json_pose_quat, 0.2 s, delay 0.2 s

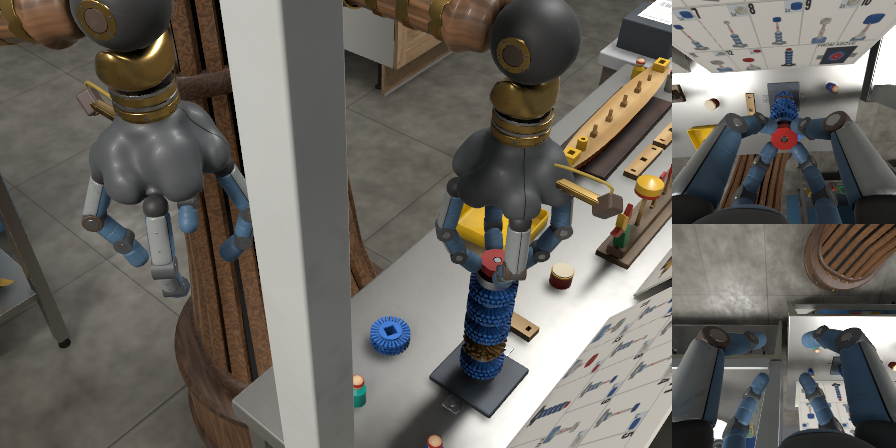R 549 -298 303, 0 0 -100, 38 92 0, 76, tips 0 -48 179, 47 0 179, 0 47 179, -47 0 179. L 657 44 230, 0 0 -100, 90 -44 0, 34, tips 0 27 178, 26 0 178, 0 -27 178, -28 0 178. Base. Camera 1134 -376 832, -68 30 -66, 43 90 -3
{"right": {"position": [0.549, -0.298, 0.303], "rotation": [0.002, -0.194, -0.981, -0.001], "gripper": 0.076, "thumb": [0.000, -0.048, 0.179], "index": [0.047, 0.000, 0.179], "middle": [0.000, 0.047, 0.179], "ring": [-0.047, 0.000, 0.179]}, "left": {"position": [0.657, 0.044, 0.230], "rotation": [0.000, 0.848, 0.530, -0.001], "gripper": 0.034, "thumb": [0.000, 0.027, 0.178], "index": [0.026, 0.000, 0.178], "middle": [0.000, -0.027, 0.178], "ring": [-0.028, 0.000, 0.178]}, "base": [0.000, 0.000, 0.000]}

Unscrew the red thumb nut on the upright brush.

{"right": {"index": [0.048, 0.000, 0.179], "middle": [0.000, 0.048, 0.179], "ring": [-0.048, 0.000, 0.179]}, "left": {"position": [0.657, 0.043, 0.232], "rotation": [-0.001, 0.863, 0.506, -0.001], "gripper": 0.040, "thumb": [0.000, 0.031, 0.177], "index": [0.030, 0.000, 0.177], "middle": [0.000, -0.029, 0.177], "ring": [-0.030, 0.000, 0.178]}}
